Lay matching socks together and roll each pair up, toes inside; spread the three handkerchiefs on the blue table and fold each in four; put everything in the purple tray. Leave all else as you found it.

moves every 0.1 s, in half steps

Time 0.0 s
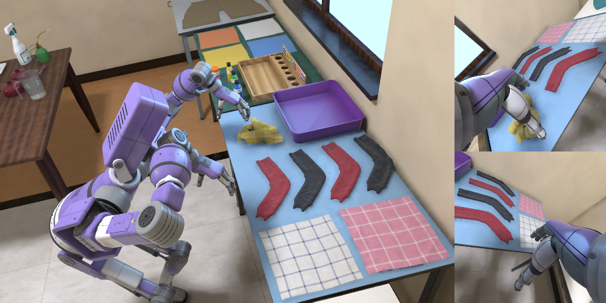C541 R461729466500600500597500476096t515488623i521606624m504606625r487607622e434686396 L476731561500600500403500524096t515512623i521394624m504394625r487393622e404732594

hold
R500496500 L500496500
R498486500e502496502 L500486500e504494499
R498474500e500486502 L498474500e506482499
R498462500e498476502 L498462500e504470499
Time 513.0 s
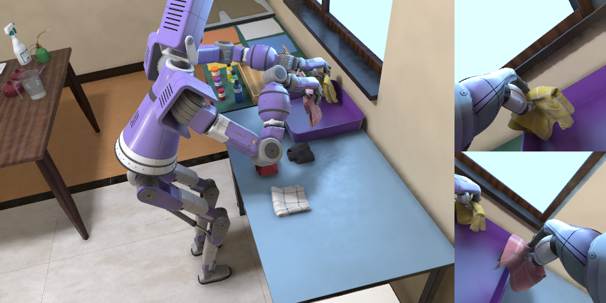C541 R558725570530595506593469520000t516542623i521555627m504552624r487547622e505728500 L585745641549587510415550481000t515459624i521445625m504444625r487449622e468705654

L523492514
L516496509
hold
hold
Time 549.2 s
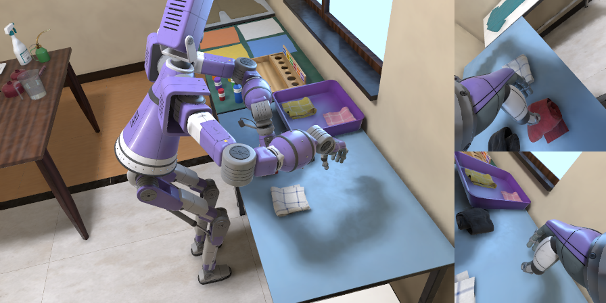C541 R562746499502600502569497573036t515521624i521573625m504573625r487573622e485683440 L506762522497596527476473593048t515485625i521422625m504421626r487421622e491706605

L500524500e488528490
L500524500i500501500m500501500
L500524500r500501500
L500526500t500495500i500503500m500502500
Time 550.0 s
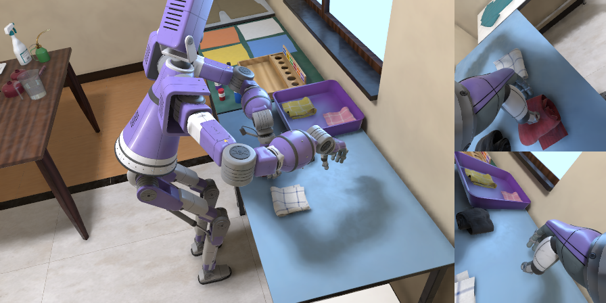C541 R562746499502600502569497573036t515521624i521573625m504573625r487573622e485683440 L506772522496596527477473593041t515481624i521425625m504424625r487427622e487715604

L500512502r500497500
Lt500503500
L500504500t500502500
hold
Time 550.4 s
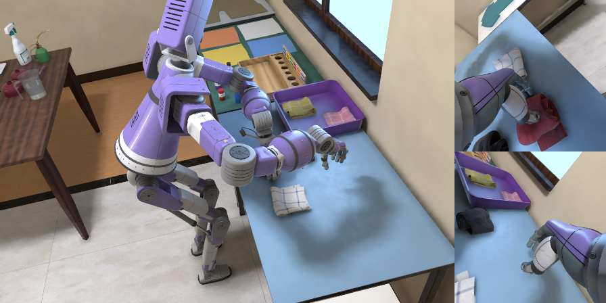C541 R562746499502600502569497573036t515521624i521573625m504573625r487573622e485683440 L506774522497597526477474594042t515482624i521425625m504425626r487424622e486716605

hold
Lt499500501
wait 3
Lt500499500
hold
hold
Lt500499499
hold
L500502502t500496500i500503500m500503500r500503500
L499504504502500500500t500495500i500502500m500502500r500506500
L497504509504500501500t501488498i500506499m500503499e494510499
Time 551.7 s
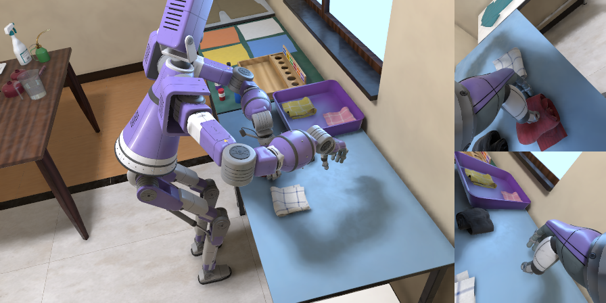C541 R562746499502600502569497573036t515521624i521573625m504573625r487573622e485683440 L506774523497596527477473594038t515480625i521427625m504427626r487427622e486716605

L497504509506500501500t500497500i500504500m500505500
L499506508506500501500t500496500i500505500m500505500r500505500
L499504506506500501500m500505500
L499504506506500501500t500497500i500504500m500505500r500505500
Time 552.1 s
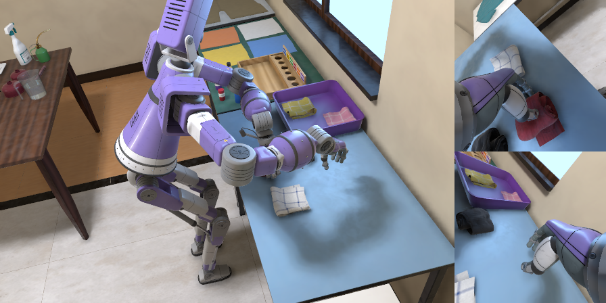C541 R562746499502600502569497573036t515521624i521573625m504573625r487573622e485683440 L505774524496595531477469592028t515475624i521432625m504432625r487433622e486716604

L499504506506500501500t500497500i500505500m500505500r500504500
L499504504504500501500t500496500m500505500r500505500
L499502504504500501500i500505500m500505500r500505500
L499502504507500503500t500494500i500505500m500505500r500505500
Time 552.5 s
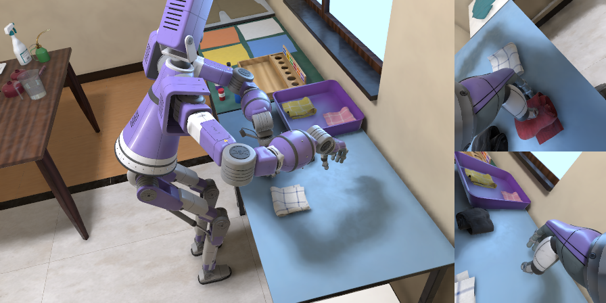C541 R562746499502600502569497573036t515521624i521573625m504573625r487573622e485683440 L505774525496594534477466591021t515473624i521437625m504436625r487437622e486716603

L499504504507500503500t500495500i500505500m500505500r500504500
L500504502506500501500t500495500i500506500m500506500r500506500
L500502502506500501500t500494500i500506500m500506500r500506500
L500502502506500501500t500498500i500506500m500506500r500506500e496508491
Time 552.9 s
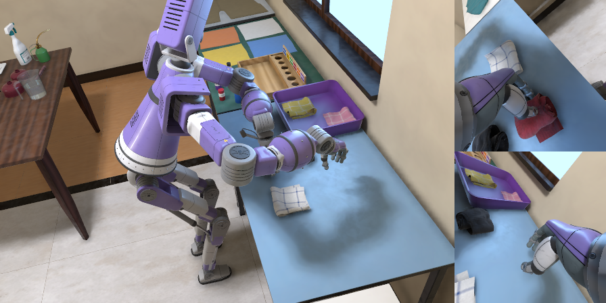C541 R562746499502600502569497573036t515521624i521573625m504573625r487573622e485683440 L505774526494592539478461589013t515471625i521443626m504443626r487444622e487715601

Li500507499m500507499r500506500
Li500507499m500507499r500506500
Li500507499m500507499r501506499
Li500506499m500506500
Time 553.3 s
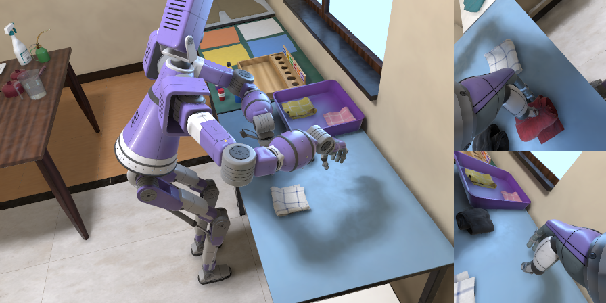C541 R562746499502600502569497573036t515521624i521573625m504573625r487573622e485683440 L505774526494591540478459589010t515473626i522449626m504449626r487451622e486716600

Lt501481495i499507497m501504497
Lt503469490i498513494m501507495
Lt504460484i497517492m501509494
hold
